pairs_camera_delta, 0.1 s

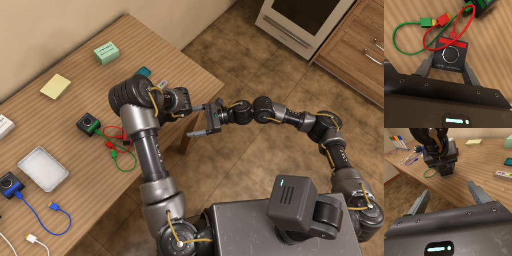R -13 -21 1218, -97 18 13, -11 -90 42, 92. L -220 25 1236, -62 39 68, -11 -90 42, 65. Camera 1172, 15 -43 -89

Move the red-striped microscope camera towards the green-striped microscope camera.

R: position x=+0 y=+0 z=+0 | L: position x=+0 y=-6 z=-16 grip=-10
